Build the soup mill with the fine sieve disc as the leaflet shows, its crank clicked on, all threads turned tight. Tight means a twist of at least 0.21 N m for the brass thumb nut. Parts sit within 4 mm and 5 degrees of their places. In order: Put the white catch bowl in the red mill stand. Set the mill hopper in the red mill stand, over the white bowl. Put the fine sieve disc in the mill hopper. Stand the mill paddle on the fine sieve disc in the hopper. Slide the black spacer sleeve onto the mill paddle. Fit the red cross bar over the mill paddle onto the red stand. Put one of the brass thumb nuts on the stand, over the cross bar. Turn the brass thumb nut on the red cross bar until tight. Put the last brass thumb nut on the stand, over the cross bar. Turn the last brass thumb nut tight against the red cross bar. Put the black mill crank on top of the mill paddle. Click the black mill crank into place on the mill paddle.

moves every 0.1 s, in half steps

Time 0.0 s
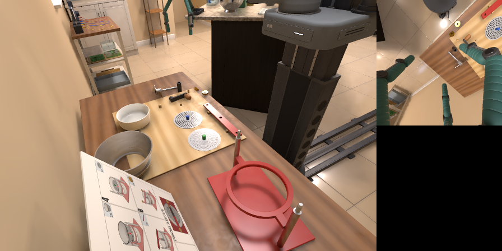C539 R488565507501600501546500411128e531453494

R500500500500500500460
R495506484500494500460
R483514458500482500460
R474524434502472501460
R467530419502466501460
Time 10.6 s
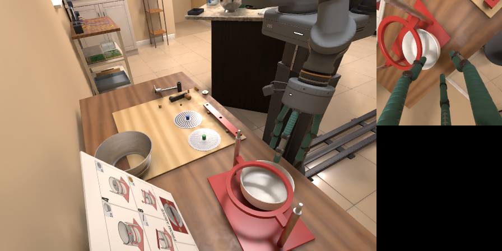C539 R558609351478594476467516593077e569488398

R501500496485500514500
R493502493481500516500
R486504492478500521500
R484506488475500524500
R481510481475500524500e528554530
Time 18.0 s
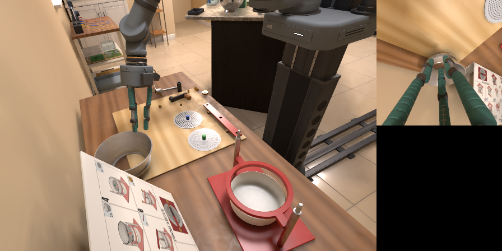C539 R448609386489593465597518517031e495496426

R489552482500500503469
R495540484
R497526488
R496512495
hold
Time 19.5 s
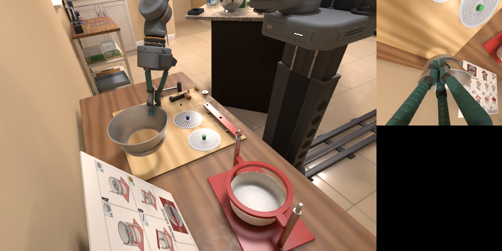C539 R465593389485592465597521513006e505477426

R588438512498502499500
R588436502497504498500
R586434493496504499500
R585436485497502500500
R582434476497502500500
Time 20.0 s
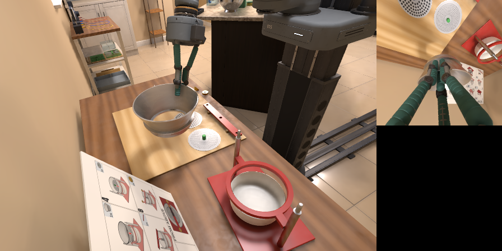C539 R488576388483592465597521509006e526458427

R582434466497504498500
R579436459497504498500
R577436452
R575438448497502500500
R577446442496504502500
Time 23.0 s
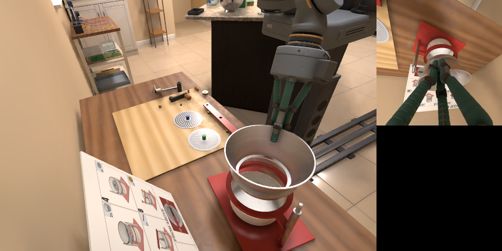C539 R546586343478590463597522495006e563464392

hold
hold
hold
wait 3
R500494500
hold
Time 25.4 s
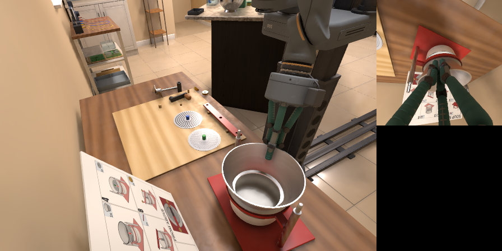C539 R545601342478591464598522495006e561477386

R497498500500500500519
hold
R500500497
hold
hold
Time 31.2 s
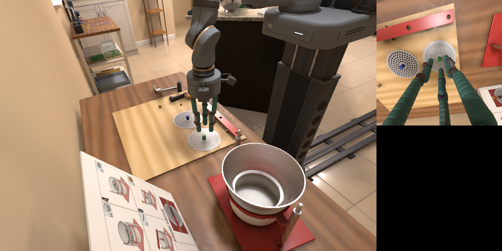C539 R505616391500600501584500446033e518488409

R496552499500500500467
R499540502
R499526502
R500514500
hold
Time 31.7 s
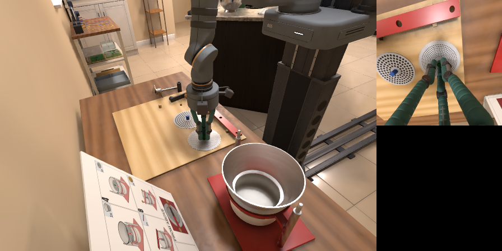C539 R504626391500600501584500446014e516496406

R500502500
hold
hold
R501470498
R505436494
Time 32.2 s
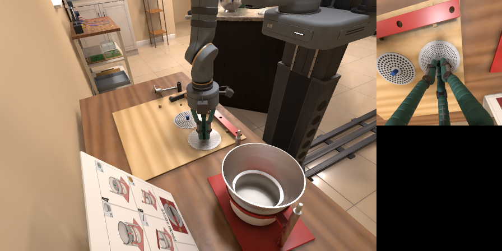C539 R504624391500600500584500446013e516494407

R510412483498502499500
R518402469500504500500
R521402458501504498500
R522408452
R524410446500502500500
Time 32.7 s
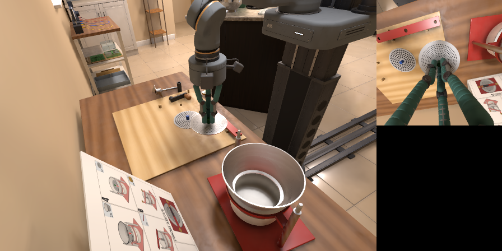C539 R508598382500600500582500443013e526475410

R526414444500504500500
R529418440
R532426432501502498500
R536442423500504500500
R541462413500506500500
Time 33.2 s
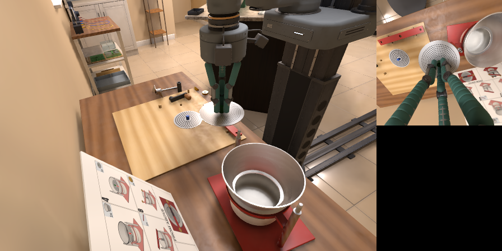C539 R517577364500600500580500441013e536467406

R543486407
R543504403500502500500
R543514403497504500500
R544516406497504500500
R544522409
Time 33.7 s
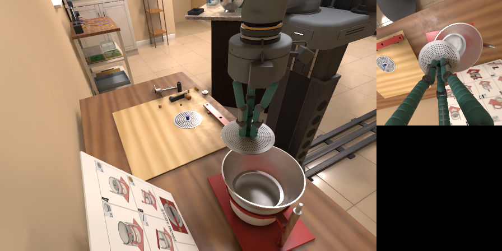C539 R528577338501600501578500437013e544476387

R540532415499502502500
R525544442499502502500
R511548471497502500500
R501530491
hold
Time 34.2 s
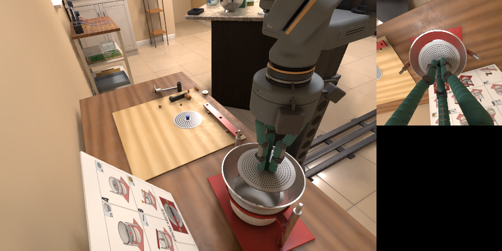C539 R535588325500600500577500436013e549487375

hold
hold
hold
hold
hold
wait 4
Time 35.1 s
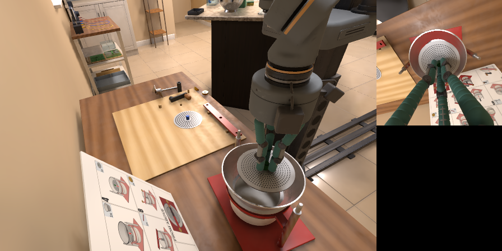C539 R535588325500600500577500436013e549487376

R499516502
R498536503
R496544502
R497544500
R496542502
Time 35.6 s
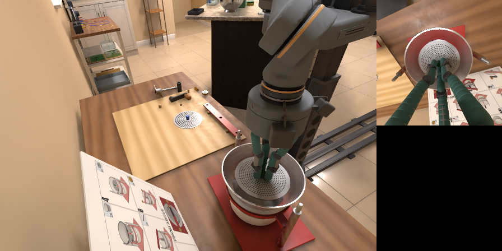C539 R534597325500600500577500436013e548492374

R496540502
R499532502
R499522502
R499516502
R500514500
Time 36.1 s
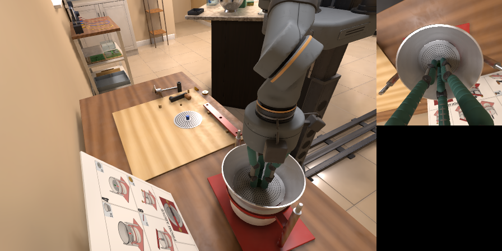C539 R534605326500600500577500436013e547498373

R500520500
R500522500
R500514500
hold
hold
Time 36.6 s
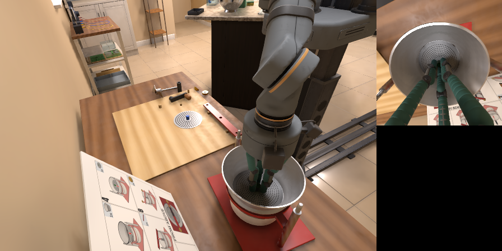C539 R534609326500600500577500436013e547500372

hold
hold
R500502500500502500513
hold
hold
hold
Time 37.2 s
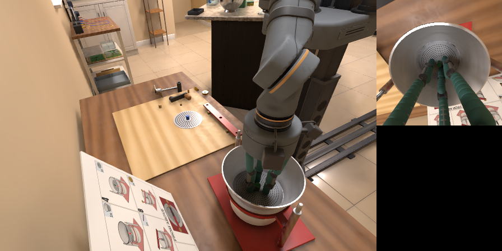C539 R534609326500600500577500436026e547501372

hold
hold
R500484500
R500454500
R500430503500502500507
R499416509500508500500e500448527
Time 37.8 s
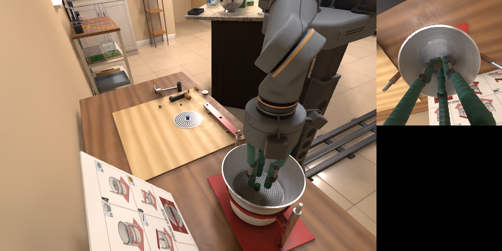C539 R534600326500600500576500435026e547494374

R491414526500512500500
R481420550500516500500
R473432572501520498500
R470446582503524500500
R465460589502526501500
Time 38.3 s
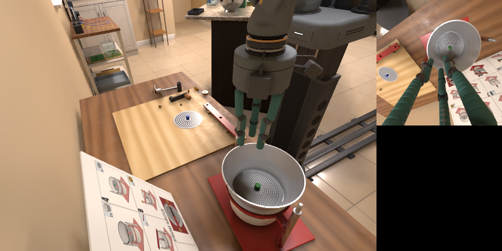C539 R528580340499600499564500423033e544476389

R465472593500524500500
R464482597501524498500
R464492597503522500500
R464500597502520501500
R465508596500518500500
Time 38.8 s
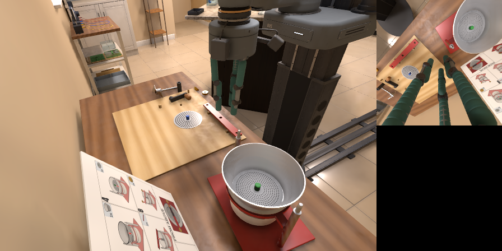C539 R518576367498600498546499411033e538464409

R464512597500518500500
R462516596500518500500
R463520595503518500500
R465522593503518500500
R463524595500520500500
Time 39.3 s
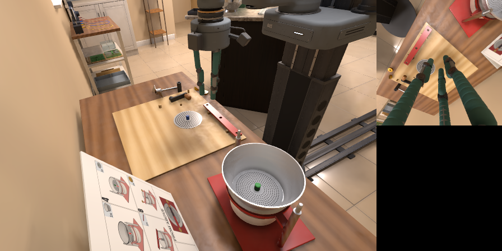C539 R509581393498600498530499405033e531461425

R463524595499520502500
R464524597500520500500
R465522596500520500500
R463522595502520501500
R463524595502520501500
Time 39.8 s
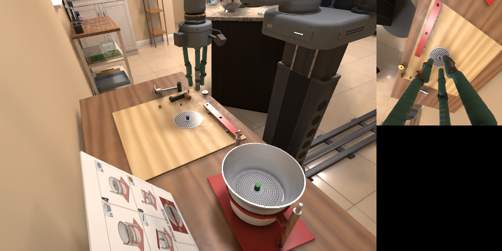C539 R499587420497600498511498401033e522461440

R463524595499520502500
R465522596499518502500
R465522596500516500500
R463522595500516500500
R463524595500516500500
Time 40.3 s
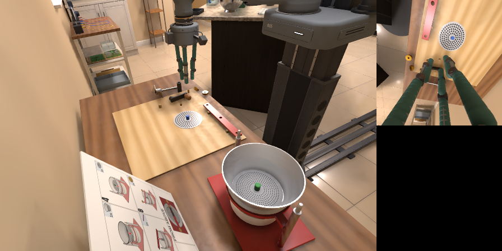C539 R489594446497600497494497400033e513466457

R465524596499518502500
R465524596500520503500
R462524596500520503500
R465524593500520500500
R465526593500524500500
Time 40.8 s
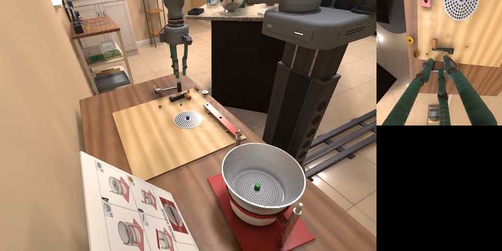C539 R479601472496600497476496403033e505472477

R465530593499524502500
R464536590499522502500
R471542570499520502500
R483550540499514502500
R492540514502508501500
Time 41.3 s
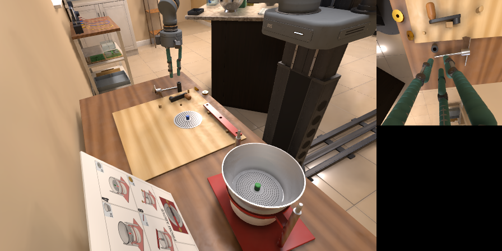C539 R472612493496600495458494410033e499484493

R496518502502504501500
R500504497
hold
hold
hold
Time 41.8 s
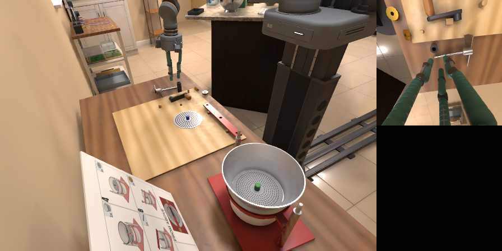C539 R471614493495600496456494410033e498486493

hold
hold
R498522496501502498500
R496546492503504500500
R494556491503504500500
R495552494500502500467
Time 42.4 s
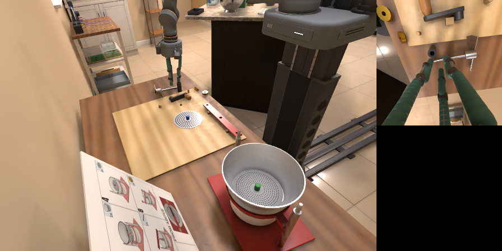C539 R471622491496600498454496411033e494493491

R498540499500500500500
R500528500
R498514499
hold
hold
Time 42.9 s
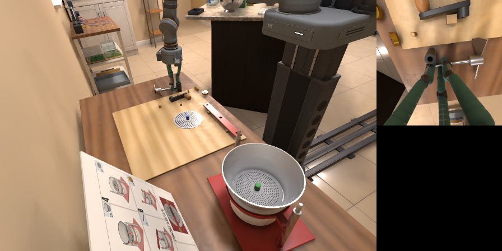C539 R470629491496600498454496411018e492499491

R500474500e518478503
R498446499499496502500e520454502
R498438489498484503500e524444498
R496444472498470506500
R489448450498464506500
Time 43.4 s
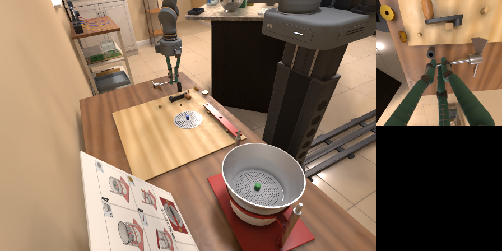C539 R470617488494600496466494406017e497489490

R485448432498466506500
R484452419498466506500
R483456414498466506500
R485460415498466506500
R486462418497466508500
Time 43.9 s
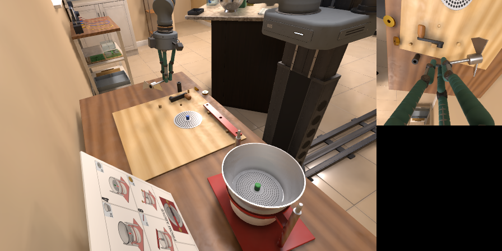C539 R466604467490599493499493400017e502479477

R484462419499464509500
R484462419499464509500
R483462418499466509500
R484462419499466509500
R484462419499466509500
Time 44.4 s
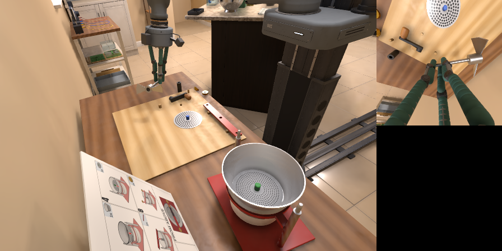C539 R461594445486598489532494406017e506474465

R484462419500466510500
R486462421501466508500
R484460419500464510500
R484462419500466510500
R486462418500466510500
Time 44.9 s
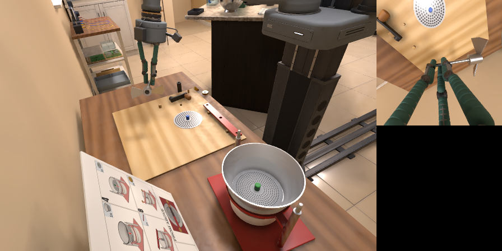C539 R457584423482597485562499422017e509472453

R485460412500466510500
R485458408500468510500
R491458407502468511500
R496462410502466514500
R500466416502466514500
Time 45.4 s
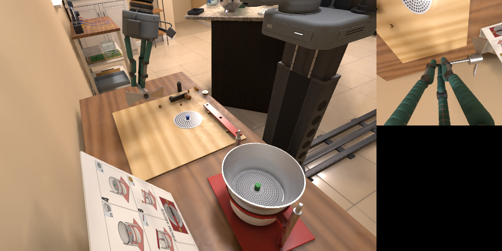C539 R454573398478596481584509446017e512471441

R505470422501468513500
R508476431498470516500
R512482442495472521500
R516486450492474524500
R519488454492476524500
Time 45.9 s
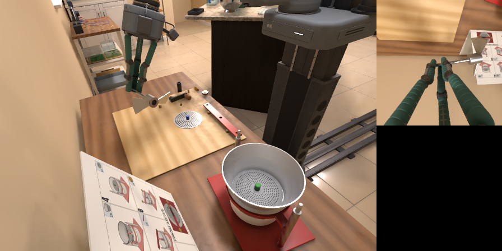C539 R456567380467590472592524471017e517469434

R523488455494476523500e526498502
R527490456495476524500
R533492455496476526500
R540490452497476525500
R547490452497478525500
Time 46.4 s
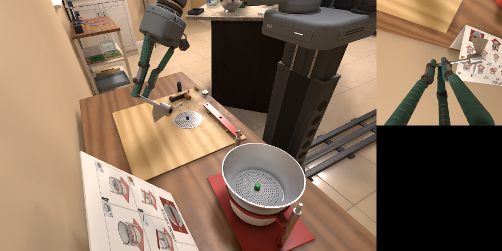C539 R464564367454580460588546491017e526470434

R550488452496478526500
R556486450497478528500
R560486447499478529500
R563486447499480529500
R565484448500480530500
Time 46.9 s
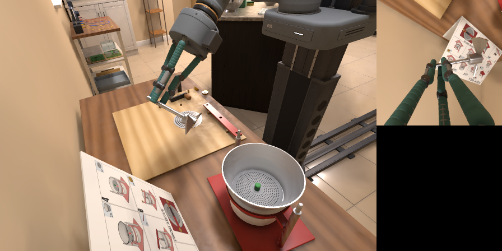C539 R478561353443565449573568506017e542484437

R567484452499482532500
R565488455501484533500e564538494
R561490460502484531500e551528488
R557494462504484532500e538514478
R556500467504486532500e530506470
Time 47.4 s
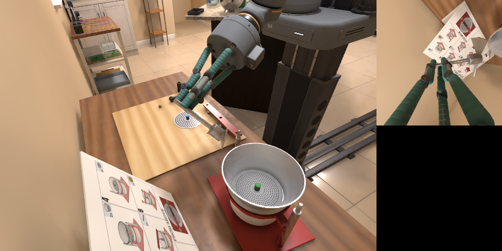C539 R495558341434547441547587517017e558493434

R559502466503488534500e531510468
R558504471504488535500e530520465
R560508475505490534500e531526464
R558512478505492534500e531534458
R557516480504492535500e529536454
